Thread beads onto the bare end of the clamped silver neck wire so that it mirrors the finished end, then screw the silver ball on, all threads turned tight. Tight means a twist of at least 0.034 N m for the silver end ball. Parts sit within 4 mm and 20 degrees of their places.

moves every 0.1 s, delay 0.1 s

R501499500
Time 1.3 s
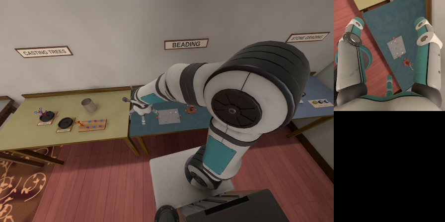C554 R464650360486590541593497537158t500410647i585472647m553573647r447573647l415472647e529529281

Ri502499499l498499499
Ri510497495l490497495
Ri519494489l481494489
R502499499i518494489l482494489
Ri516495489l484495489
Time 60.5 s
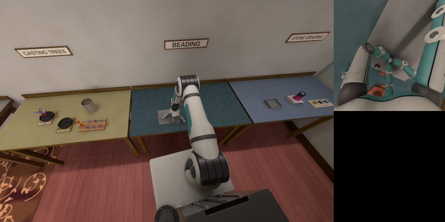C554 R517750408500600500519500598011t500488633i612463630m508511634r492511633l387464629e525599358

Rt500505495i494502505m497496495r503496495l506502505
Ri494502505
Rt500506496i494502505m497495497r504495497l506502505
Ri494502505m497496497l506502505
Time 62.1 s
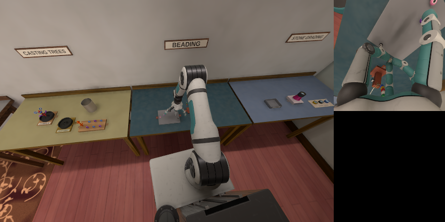C554 R523727412500600501513499599009t500489632i596469642m508511632r492511632l411471645e530581353

R532465523500495500500
R532470521500496500500
R530476521500496500500
R526488518
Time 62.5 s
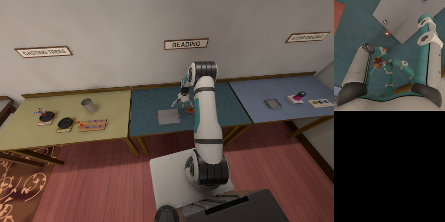C554 R536713422499600500506500600009t500489632i592470644m508511632r492510632l411471645e537577351

R522497515500498499500
R516501510
R509501506
R504501502
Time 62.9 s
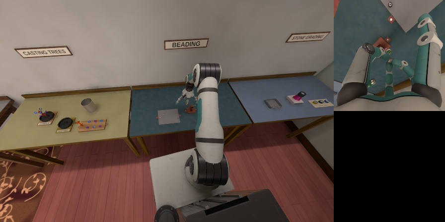C554 R546710429500600499503501600009t500489632i592470645m508511632r492510632l411471645e542580352

hold
hold
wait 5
R499500499
R499501499
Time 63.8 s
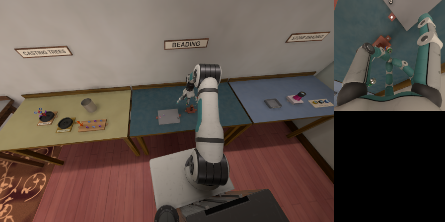C554 R547710429500600500503500600009t500489632i592470645m508511632r492510632l411471645e542581352

R499504499
R500508499
R500510499
R500509499
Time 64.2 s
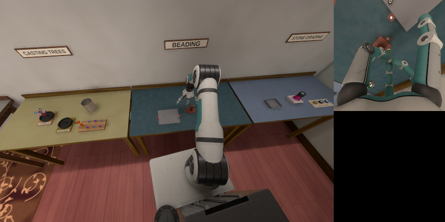C554 R546713430500600500503500600009t500489632i592470645m508511632r492510632l411471645e542582353

R500506499
hold
R501500499m497496497r505496496
hold
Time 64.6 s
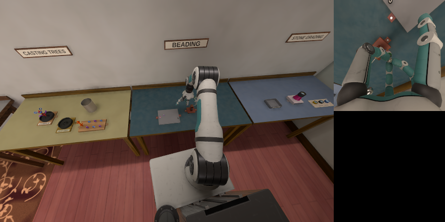C554 R546716430500600500503500600009t500489632i592470645m508511632r492510632l411471645e542584354

hold
hold
R500500499
hold
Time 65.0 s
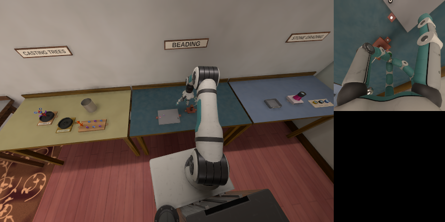C554 R546716430500600500503500600009t500489632i592470645m508511632r493511632l411471645e542585354

R500501499
R500501499
R500502499
hold
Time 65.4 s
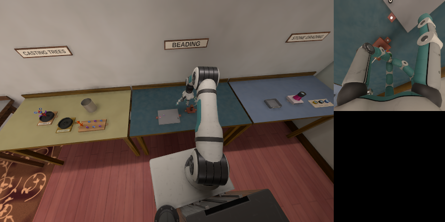C554 R546717430500600500503500600009t500489632i592470645m508511632r493511632l411471645e542585354

R500501499
R500502499
hold
hold
R500501499500506500500
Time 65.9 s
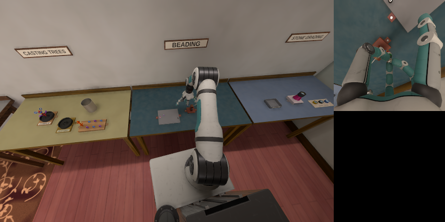C554 R546717430500600500503500600009t500489632i592470645m508510631r493511632l411471645e542585355

R500501499500513500500m497497499r503495496
R500501499500517500500
R500501499500518500500
R500501499500514500500
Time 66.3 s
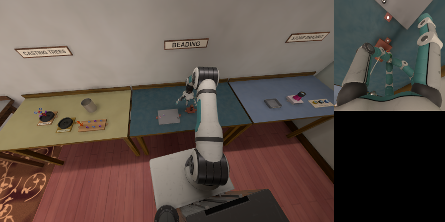C554 R546717430500600500522500598009t500489632i592470645m508510632r492510632l411471645e542585355

R500501499500510500500
R500499499
R500496499500502500500
hold
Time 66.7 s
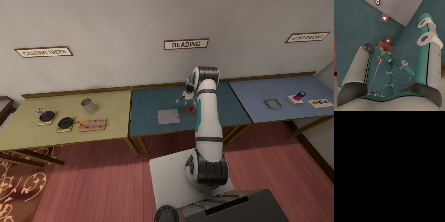C554 R546717430500600500533500594009t500489632i592470645m508511632r492511632l411471645e542585354

hold
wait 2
Rt500496504i499500500m503505505r499503504
Rt500474515i497501501m516523516r484523516l501500501
Rt500446518i496501501m535548517r469544518l502501501
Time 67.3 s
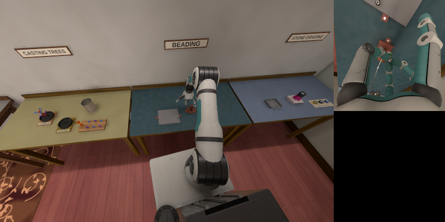C554 R546716430500600500534500594010t500488633i591470645m508511633r491511633l411471645e542585354

Rt500437511i496501502m537550511r460555510l503501501
Rt500450500i497501501m529539500r473537501
Rt500471496m517523495r483524495
Rt500486496r492511496
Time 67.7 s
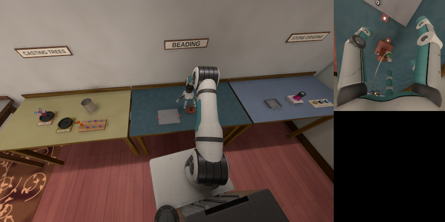C554 R546716430500600500534500594136t500424650i587472646m545562651r455562651l414472646e542585354

hold
Rt500502499i498501500m501501499r499501498l502501500
Rt500507499i495502500m498497499r503496499l506502500
Rt500510500i492503500m495493500r505493500l509503500
